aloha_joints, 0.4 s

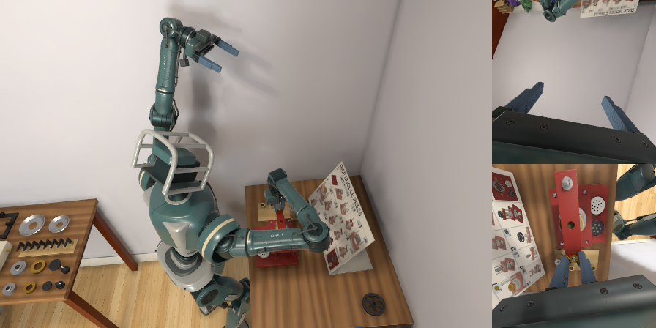R joints 103 49 -100 123 -83 86 -165, 370 -168 1008, 0 -1 -100, -86 52 -1, 19. L joints 165 -12 128 23 113 106 155, 346 18 1670, 33 -86 -39, 91 40 -10, 110. Torso joints 415. Base. Camera -203 -772 2212, 39 55 -73, 74 -66 -10
[2.879, -0.210, 2.237, 0.406, 1.969, 1.845, 2.712, 1.00, 1.806, 0.847, -1.743, 2.149, -1.443, 1.495, -2.886, 0.18, 0.415, 0.000, 0.000, 0.000]

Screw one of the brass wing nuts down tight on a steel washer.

[2.880, -0.210, 2.237, 0.407, 1.969, 1.845, 2.712, 1.00, 1.805, 0.847, -1.743, 2.149, -1.441, 1.493, -2.868, 0.00, 0.415, 0.000, 0.000, 0.000]
